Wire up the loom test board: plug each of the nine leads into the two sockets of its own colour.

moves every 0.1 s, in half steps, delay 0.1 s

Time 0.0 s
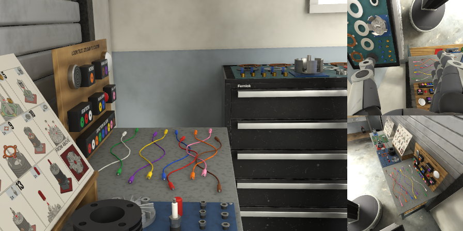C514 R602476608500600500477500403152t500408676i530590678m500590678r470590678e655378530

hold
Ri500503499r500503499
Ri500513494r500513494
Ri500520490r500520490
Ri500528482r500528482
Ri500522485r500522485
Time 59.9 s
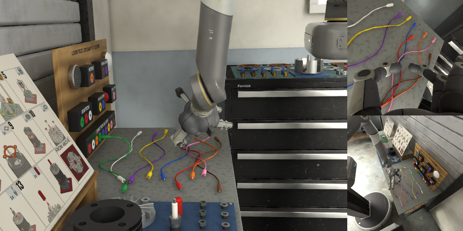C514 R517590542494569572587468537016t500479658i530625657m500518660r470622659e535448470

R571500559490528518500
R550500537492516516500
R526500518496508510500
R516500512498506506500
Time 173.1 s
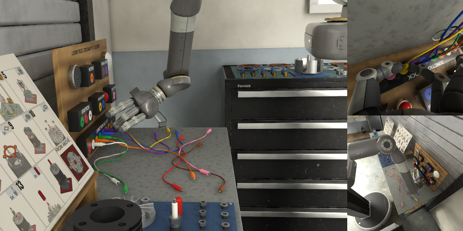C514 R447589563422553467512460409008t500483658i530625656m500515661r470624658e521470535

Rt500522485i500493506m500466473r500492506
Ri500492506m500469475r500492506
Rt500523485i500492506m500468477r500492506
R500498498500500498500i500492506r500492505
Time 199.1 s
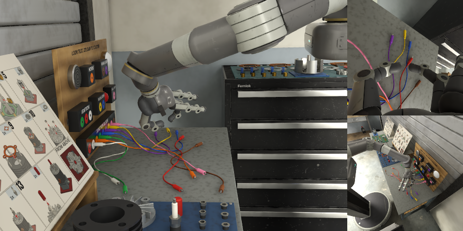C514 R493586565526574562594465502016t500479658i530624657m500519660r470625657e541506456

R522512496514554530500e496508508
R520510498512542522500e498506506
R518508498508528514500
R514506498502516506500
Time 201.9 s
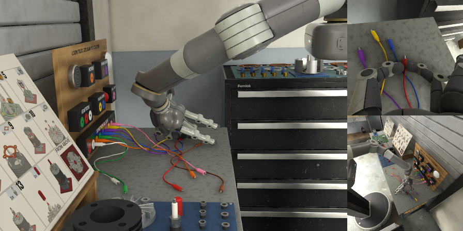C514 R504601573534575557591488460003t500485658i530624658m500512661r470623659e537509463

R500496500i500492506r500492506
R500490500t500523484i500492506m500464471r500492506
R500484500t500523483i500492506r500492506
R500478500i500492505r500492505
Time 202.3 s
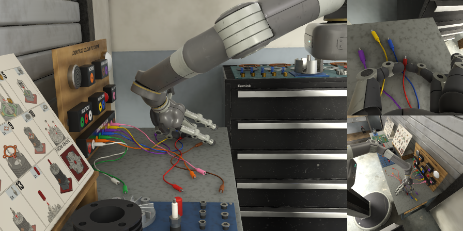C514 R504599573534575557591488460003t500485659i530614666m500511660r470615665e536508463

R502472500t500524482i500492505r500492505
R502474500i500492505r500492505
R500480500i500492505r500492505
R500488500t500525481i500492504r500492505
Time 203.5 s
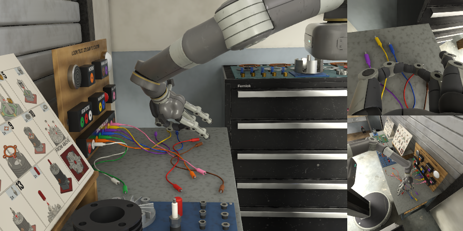C514 R504593572534575557591488460000t500488659i530595677m500504656r470595676e536504461

R502494484500512500500t500503495i500517491m500497497r500520489
R500494488500526500500t500492498i500528482m500513503
R500496492500540500500t500490499i500523484m500516504r500520487
R500496492500548500500i500515488r500515488
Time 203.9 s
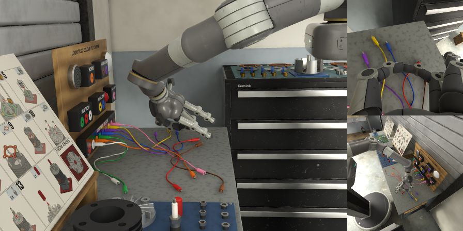C514 R504592569542575551585488448001t500485657i530615665m500509657r470612667e534503465

R500496490500554500500
R500496490498556500500t500498500
R502496492498552500500r500503497e469500570
R502496492500546500500m500499500r500503497e483518556
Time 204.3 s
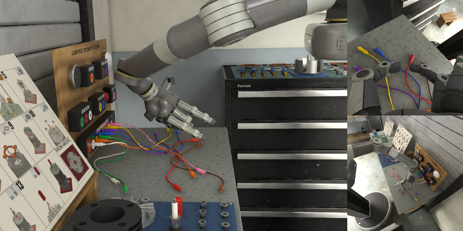C514 R505591566559575531557489419019t500478658i530625657m500520660r470620661e527503480

R502496492500536500500t500501500m500499500r500503497e491526542
R502498492498526500500r500503497e496522530
R502498492498516500500m500499500r500503497e500518514
R504498492500508500500t500501500r500503497e502512502
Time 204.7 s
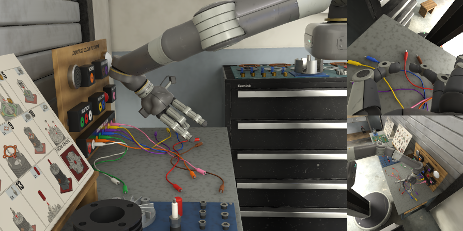C514 R505590564564575515536489407017t500478658i530625657m500519660r470618663e526508486

R502498494r500503497e502506498
Re500502500
Rr500505496
hold
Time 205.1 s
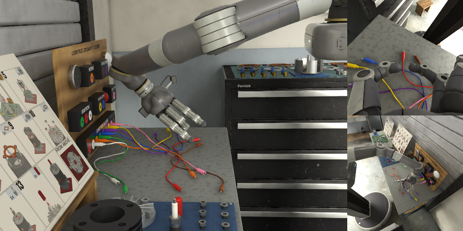C514 R505590563565575514534489407016t500479658i530625657m500519660r470616665e526509485

R502500500
R508506502r500505496
R518512506500502500500r500505496
R526516510
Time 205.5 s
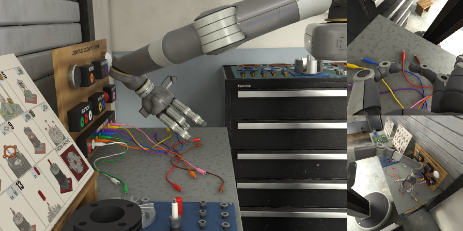C514 R507591563565575514534489406016t500479658i530625657m500519660r470621660e527509485

R530520510
R528522508500502500500r500502498
R522522506
R516522504
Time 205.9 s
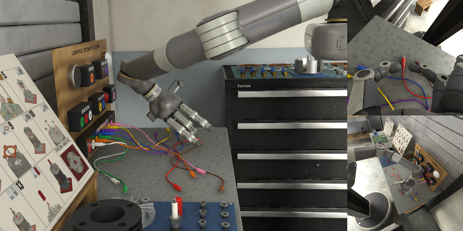C514 R513595565565575513532489406016t500479658i530625657m500519660r470623659e528513484

R508522502r500503497
R502518500
R500512500t500504500m500496500r500502498e498498504
R500506500t500505500m500495500
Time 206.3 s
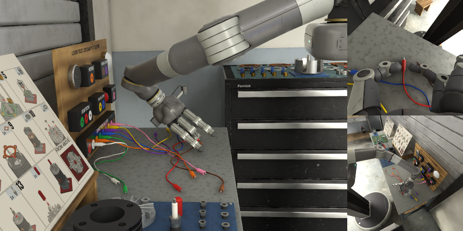C514 R514600566565575513532489406016t500479658i530625657m500518660r470622659e528514485

R500502500m500495500
Rt500504500m500495500
R500502500t500503500m500495500
R500504500t500503500m500495500
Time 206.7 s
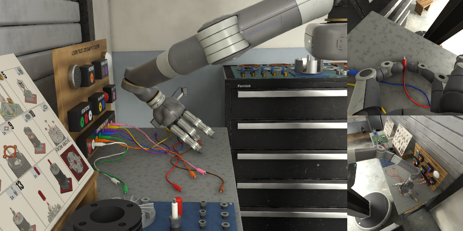C514 R514600566565575513532489406005t500484658i530625657m500513660r470622660e528514485

R500506500t500504500m500495500
Rt500503498i500499501m500493496r500502498
Rt500512492i500495504m500480486r500499501
Rt500520485i500493506m500468473r500495504
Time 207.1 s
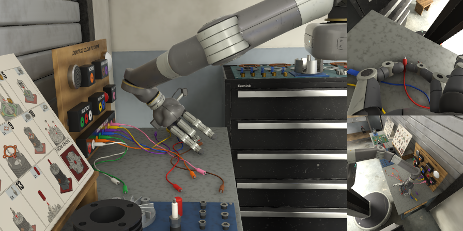C514 R514601566565575513532488406003t500485659i530624657m500511661r470622660e528515485

R502502500500500500500t500522483i500493506m500466470r500492506
Rt500524482i500492506m500464470r500490507
R500502502i500492506r500492506
R500500502i500492506m500465472r500492506
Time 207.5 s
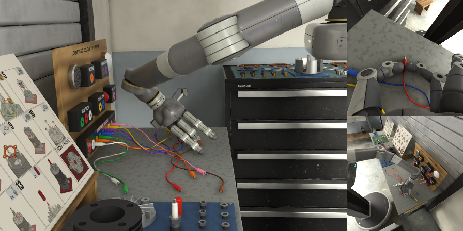C514 R514601566565575512532488406002t500485660i530615665m500510660r470618662e528514486

R500498502t500525480i500492505r500492506
R502492500i500492505
R502484500i500493504m500466473r500492505
R500476502i500493504r500492505
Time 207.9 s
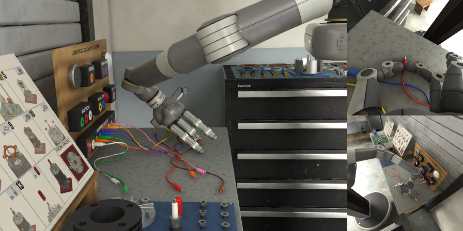C514 R515599566565575512532487406002t500484660i530606671m500509660r470613667e528513485

R500472502t500526479i500494503r500492505
R500474500i500495503r500492505
R500480498i500496502r500492505
R500488498
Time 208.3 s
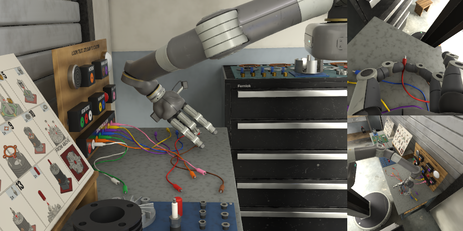C514 R515594566565575513532488406002t500484660i530600675m500509660r470603673e527510483

R500496500
hold
Rt500526478i500498500m500467474
hold
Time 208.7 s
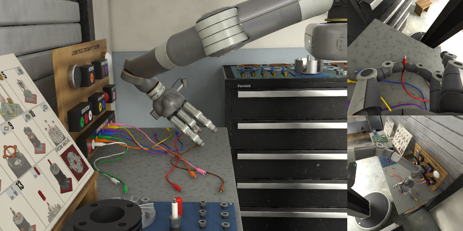C514 R514593566565575513532488406002t500484660i530597676m500509660r470599675e527510483

R500494500
R496484496498498500500i500499500
R488476486490490496500
R480472472482478492500
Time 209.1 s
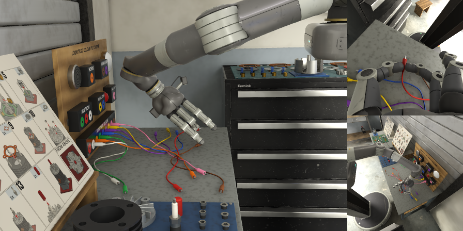C514 R513590564565575513535485408002t500484660i530595676m500509660r470599675e527507483

R469472458478464488500
R459472445476454486500
R459474439484446490500
R459476437496440496500
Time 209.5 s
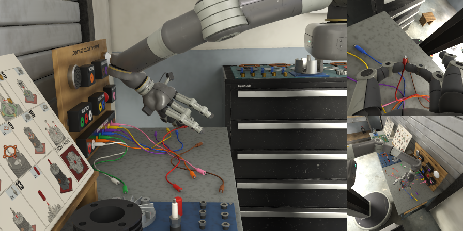C514 R505584554566572524561468428002t500484660i530594676m500509660r470599675e528499475

R463480436500440500500t500526477m500467475r500500499
R463484436500438500500
R467492440500438500500
R469496442502438500500m500467476r500496501e577506411
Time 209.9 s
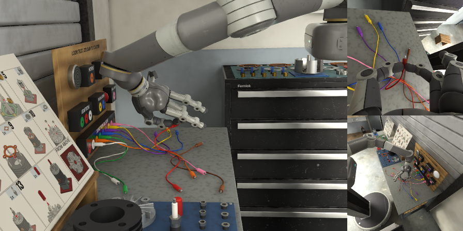C514 R496580540547572551588467465002t500484660i530594676m500509660r470598675e541497453

R469498444502436500500e583510417
R471498444500436500500
R473498446500438500500
R471500448500438502500
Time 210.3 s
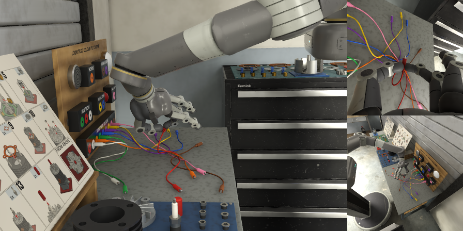C514 R489580528518572568594467510002t500484660i530594676m500509660r470594676e558498436

R471500448500436502500
R471500448500436500500
R467502452500438500500
R461504457500438502500
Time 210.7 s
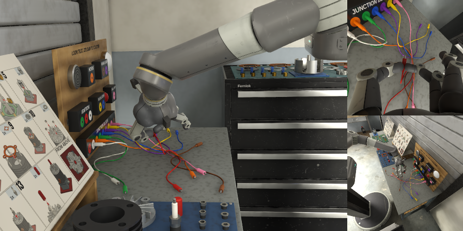C514 R481580517484572568578467553002t500484660i530594676m500509660r470594676e573494427

R454506465498440500500
R450508475498442500500
R452508487500452502500
R460508495500466502500e452432527
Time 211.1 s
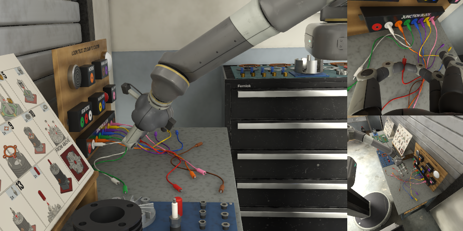C514 R470582511457572555549467581002t500484660i530594676m500509660r470594676e569479428

R466508498500472500500e429420549
R468508502500472498500t500527476m500468477
R462506502500470500500
R450506499500466500500e402412615
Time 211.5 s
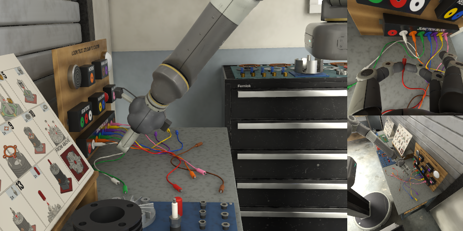C514 R462584511447571546530465589002t500484660i530594676m500509660r470594676e552459443

R442506493500464500500e419442609
R442508493500470500500
R446506499500478500500
R460504503500486500500
